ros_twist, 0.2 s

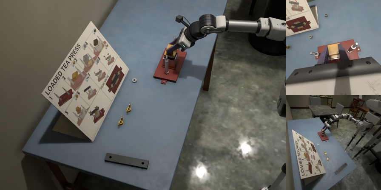R 800 -175 121, 66 13 -74, 19 -98 0, 31. Base. Camera 315 787 1127, 35 -51 -78, -86 -51 -6

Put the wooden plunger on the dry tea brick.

twist: {linear: {x: 0.000, y: 0.000, z: -0.032}, angular: {x: 0.00, y: 0.00, z: 0.00}}
gripper: {position: 0.000}
cmd_vel: {linear: {x: 0.000, y: 0.000}, angular: {z: 0.00}}
